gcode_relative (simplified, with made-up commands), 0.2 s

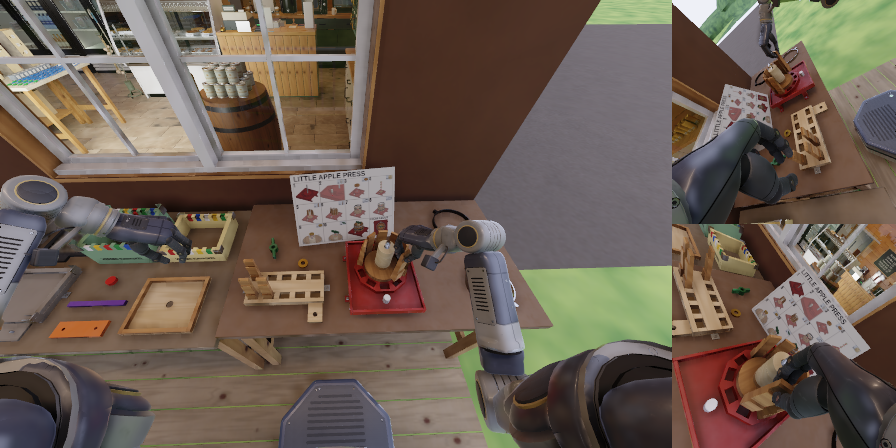R 461 -211 239, 1 2 -100, 81 59 2, 5, tips 15 37 125, 24 57 125, 7 57 126, -10 43 56, -22 42 51. L 412 387 332, 0 1 -100, -26 97 1, 21, tips 15 -28 124, 24 -65 125, 6 -65 125, -10 -41 66, -21 -39 59. Base. Camera 111 -1 800, 65 -2 -76, -2 -100 0

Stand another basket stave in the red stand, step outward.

T1 G91 G1 X0.4 Y-2.4 Z-17.1 A-0.2 B0.0 C0.4 S0.0
T2 G91 G1 X0.0 Y0.0 Z0.0 A0.0 B0.0 C0.0 S21.7
